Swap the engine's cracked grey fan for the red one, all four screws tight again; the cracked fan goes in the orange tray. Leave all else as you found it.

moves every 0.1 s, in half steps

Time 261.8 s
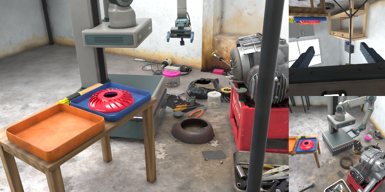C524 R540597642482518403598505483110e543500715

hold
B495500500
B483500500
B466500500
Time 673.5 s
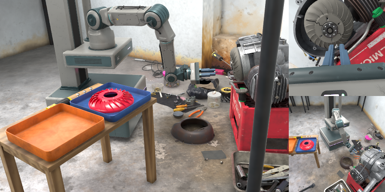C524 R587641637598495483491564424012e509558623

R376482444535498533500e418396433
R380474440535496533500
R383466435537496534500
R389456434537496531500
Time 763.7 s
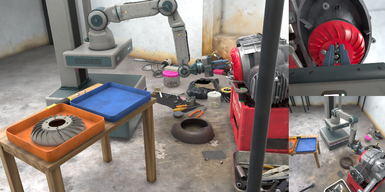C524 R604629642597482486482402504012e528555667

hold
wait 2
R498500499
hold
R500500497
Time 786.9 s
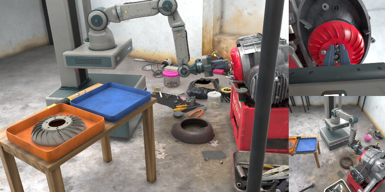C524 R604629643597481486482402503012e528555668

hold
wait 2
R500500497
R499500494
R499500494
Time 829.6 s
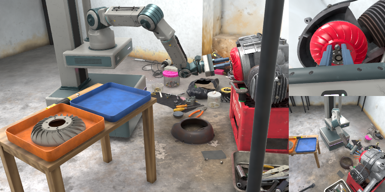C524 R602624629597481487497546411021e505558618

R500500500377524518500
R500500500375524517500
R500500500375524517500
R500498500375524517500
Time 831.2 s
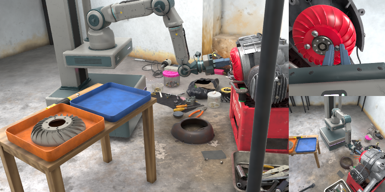C524 R603623629597482486477416451013e520549644

R501502498623478482500
R500502500624478480496
R500502500625478483500
R500502500625476483504
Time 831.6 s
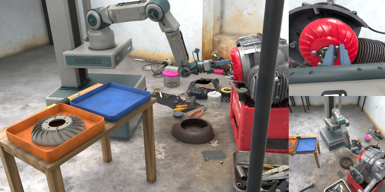C524 R603623629597481486481475405012e513552629

R500502500625476483500e453532430
R502502501625476483500
R502502501625476483500
R500502503623478482500
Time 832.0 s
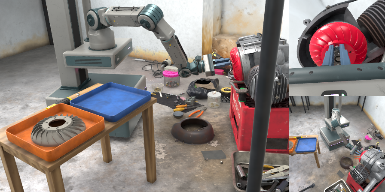C524 R603623628597481486501566425012e503559616

R500502503622478483500
R500502503622476483500
R500502503623474482500
R500500503623476482500
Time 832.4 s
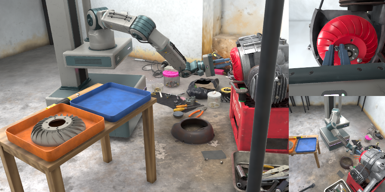C524 R603624628597482486517598490012e494569607

R500500503622476483500
R500500503622476483500
R499500502623478482500
R500500500623478482500
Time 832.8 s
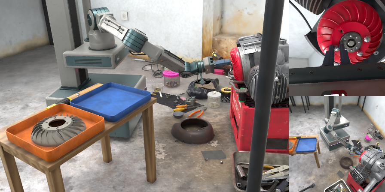C524 R603624628597482486522560577012e484582601

R500498500618478482500
R500498500601480484500
R500498500578486487500
R500498500546492493500
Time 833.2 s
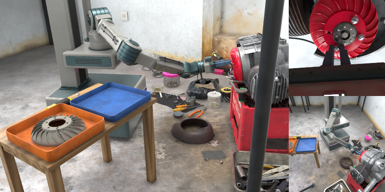C524 R603624628597482486514499599012e476594600

hold
hold
hold
R499498502452508506510
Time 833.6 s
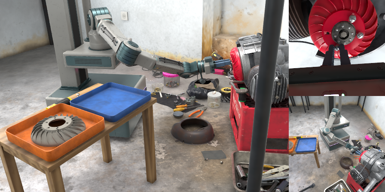C524 R603624628597482486514497599012e475596600

R498498503405518512509
R498500503378522517500
R499502502378524517500
R500500500378524517500
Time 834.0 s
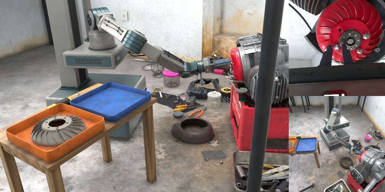C524 R603624629597481486523571566021e483583601

R500502500377524518500
R500500500377524518500
R500500500378524517500
R500500500380522518500
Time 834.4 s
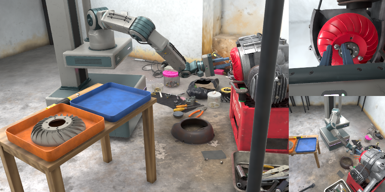C524 R602624629597481486517597485021e493570606

R500500500378524520500
R500498500377524518500
R500500503377524518500
R500500500378522517500
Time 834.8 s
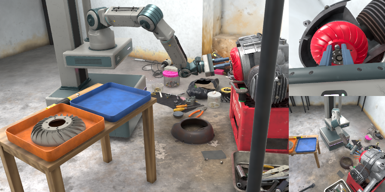C524 R602623629597482486498553415021e503559616

R500500500380522518500e542466553
R501500498380524518500
R500500500377524518500
R502500501377524518500
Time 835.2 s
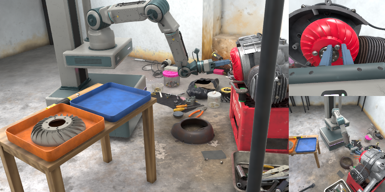C524 R602623629597482486481470406021e512552628

R501500498378524517500
R502500501380522518500
R500500500382522518500
R500498500398520514500
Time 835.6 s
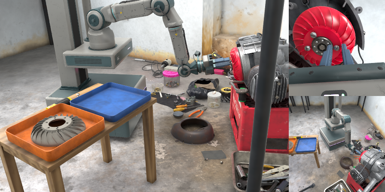C524 R603623629597482487478410462021e519549643

R503502500420516511500
R501500498454510507500e510502523
hold
hold
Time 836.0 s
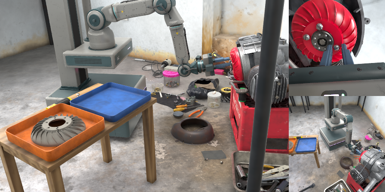C524 R603623629597482486480402491021e522549649

hold
R502502501546492493488
R502502501592484486500
R500500500618478482500
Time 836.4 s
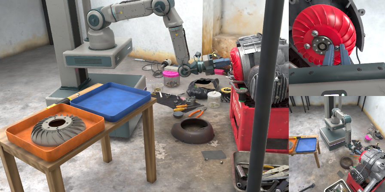C524 R603623629597481486477415453013e520549644

R500500500619478484500
R500502500619478484500
R500502500620478482495
R500502500620478482504e457528428
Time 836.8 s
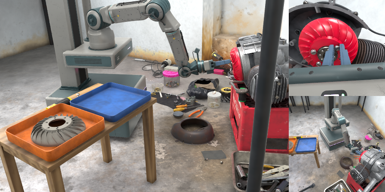C524 R603623629597481486482481403013e513552630

R500502500619478484500
R502502501619478484500
R502502501619478484500
R500502503619478484500
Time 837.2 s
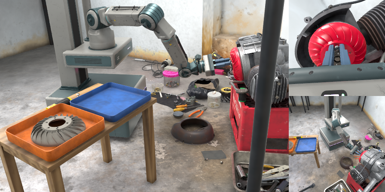C524 R603623628597481486499559420013e504558617

R500502503619478484500
R500502503619476484500
R500502503618476482500
R500500503618478482500
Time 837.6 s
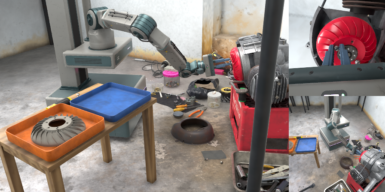C524 R603624628597482486517598490013e495568608

R500500503618478482500
R500500503618476482500e448566470
R500500503618476482500
R500498503618478482500
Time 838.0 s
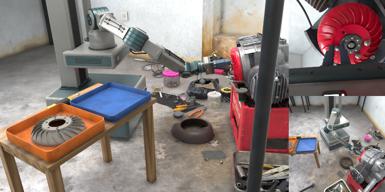C524 R603624628597482486523577559013e485581602

R499498502615478483500
R499498502599480486500
R499498502578484487500
R499498502545492492500
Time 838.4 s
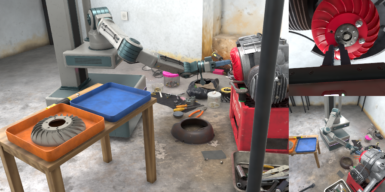C524 R603624628597482486517513598013e477592600

hold
hold
hold
R499498502454508507510
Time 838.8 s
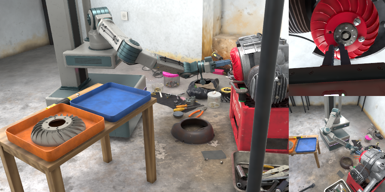C524 R603624628597482486517512598013e477594600

R498498503409516513508
R498498503381522516500
R500502500381524516500
R500500500381524516500
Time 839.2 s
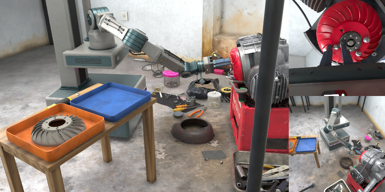C524 R603624629597482486523579557021e484582601

R500500500381522516500
R500500500382522518500
R500500500382522518500
R500500500382522518500
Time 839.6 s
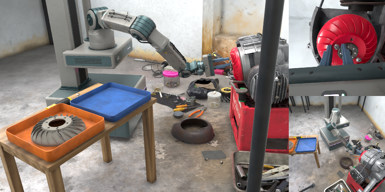C524 R603624629597482486515596476021e494569607

R500500500382522518500
R500500500382522518500
R500500500382522518500
R500500500381522516500
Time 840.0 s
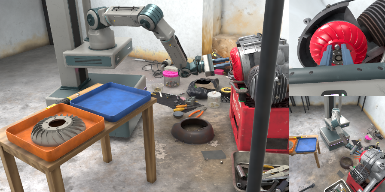C524 R602624629597482487497548412021e503559616

R500500500382522515500
R500500500384524516500
R500500500382524518500
R502500501382524518500
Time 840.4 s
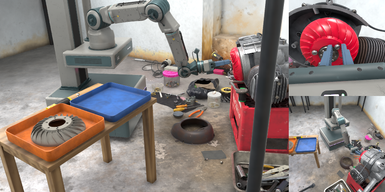C524 R602623629597482486481468407021e512552629

R501500498382522518500e535482563
R500500500382522518500
R501500498385522517500
R502498501401518514500
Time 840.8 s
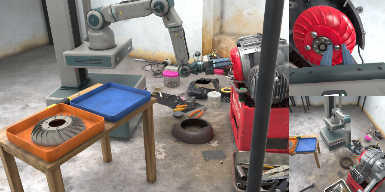C524 R603623629597482487478410463021e519549642

R503500500423516511500
R500500500457510507500
R500500500483504502500
hold
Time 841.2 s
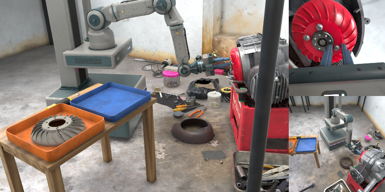C524 R603623629597481486480402490021e522549649

hold
R500502500545492494488
R500502500590484489500
R501500498615480483500e465506422
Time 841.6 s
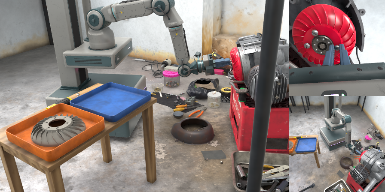C524 R603623629597482486477415453011e520549644

R502502501615480483500
R502502501616480484500
R502502501616478484497
R502502501618478482500
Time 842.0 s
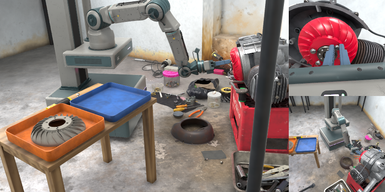C524 R603623629597482486482477404011e513552630

R502502501618478482500
R502502501616478484500
R502502501616478484500
R502502501616478484500
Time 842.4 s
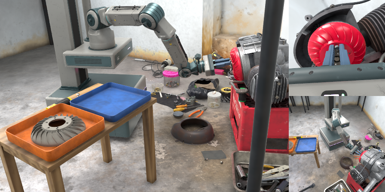C524 R603623628597481485498555417011e505558618

R502502501616478484500
R502502501616478484500
R502502501616478484500
R500500503615478483500e446558458
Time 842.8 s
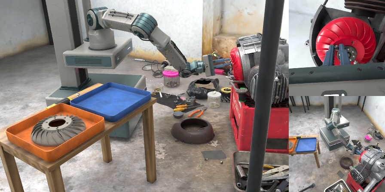C524 R603624628597482486516597483011e496567609

R500500503613478484500
R500500503613478484500
R502500501615478483500
R502500501615478483500
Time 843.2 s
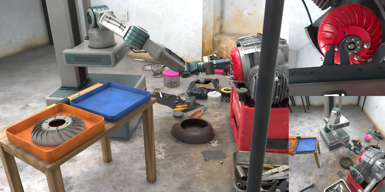C524 R603624628597482486523577560011e486579602

R502500501612478483500
R502500501597482486500e463560489
R502498501577486489500
R500498500545492494500
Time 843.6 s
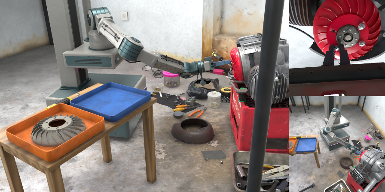C524 R603624628597482486519529594011e478591600

hold
R502498501503500500500
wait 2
R500500500
hold
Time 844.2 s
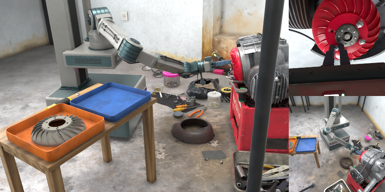C524 R603624628597482485518521596011e477592600

hold
hold
R500500500500500500510
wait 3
R497500500
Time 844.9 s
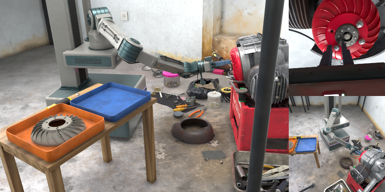C524 R603624628597482485518521596021e478592600

R494500501
R492500501
R488502503
R482504504
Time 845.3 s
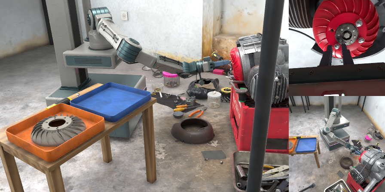C524 R601624629597482485518521596021e476592599

R480504502
R483502502
hold
R497500500
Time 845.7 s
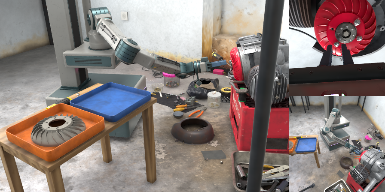C524 R598625629597482485518521596021e474593598

hold
hold
R475504503497500500500
R445508503495502504500
R413508488483508512500
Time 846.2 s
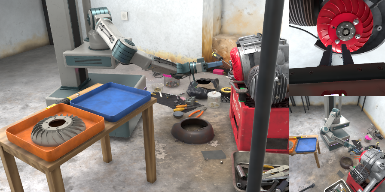C524 R591626629597483485519524595021e471592597

R398504469473512522500
R390500443463514532500
R391498425459514537500
R395494411457514542500
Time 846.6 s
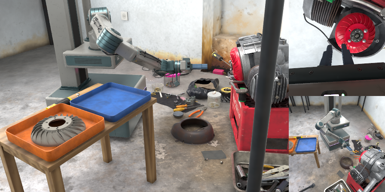C524 R572626619598497479520548585021e456577589

R400492404459512547500e440344489
R405486398460510552500
R407482395460508558500
R407478398462506562500
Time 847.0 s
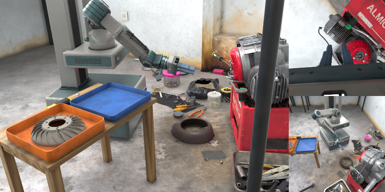C524 R550623597591527468500577564021e445545590

R406474399463504567500
R401468403466500573500
R397460407471494576500
R391456418477490578500
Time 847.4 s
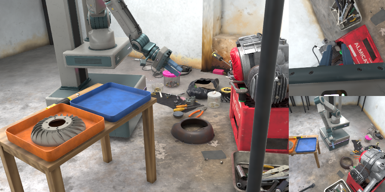C524 R531616578571559460460579546021e444509607

R385452426482484582500
R379448441489476580500
R371450451495470578500
R363456462500464571500
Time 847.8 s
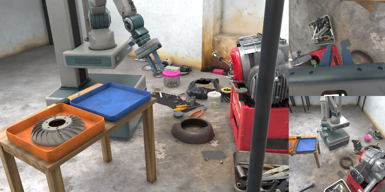C524 R507607567539585465418549529021e446490627

R361462470505460565500
R358470478511456554500
R358478484514452547500
R357488485513450538500
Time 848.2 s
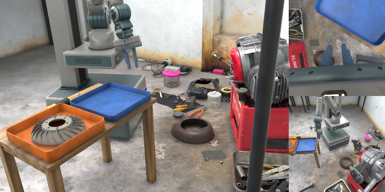C524 R479602563515597479401516502021e435487631

R360494485514448531500e429510490
R362502482513448523500
R362508476512448517500
R368512471510446513500
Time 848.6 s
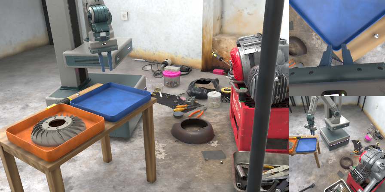C524 R451603559506599490406502467021e420489629

R371518468510448510500e423538475
R381522464509450507500e425544472
R393528462508456506500e432548470
R416536465508462506500
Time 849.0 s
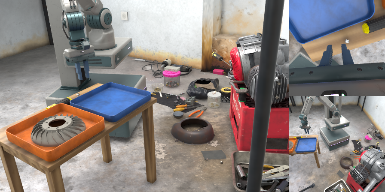C524 R430607552503600496420500440021e405498624

R437544474505470506500
R467548484504482505500
R486544495502492504500
R500528497
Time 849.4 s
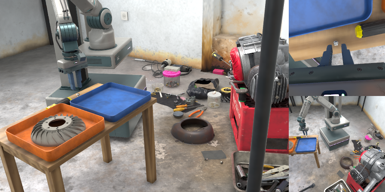C524 R422617548500600500430500429021e401505617

R500510500500500500500
hold
hold
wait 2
R502510501
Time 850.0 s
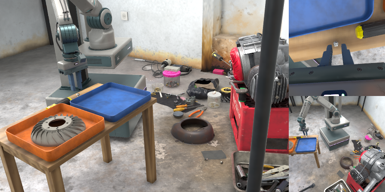C524 R422617548500600500429500429021e401506617

R502522504
R502530504
R503528502
R502524501
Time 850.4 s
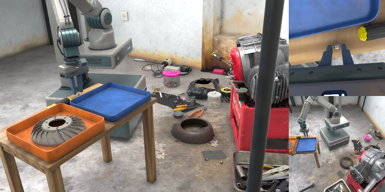C524 R422621549500600500429500429021e401508615

R500520500
hold
R500504500
hold
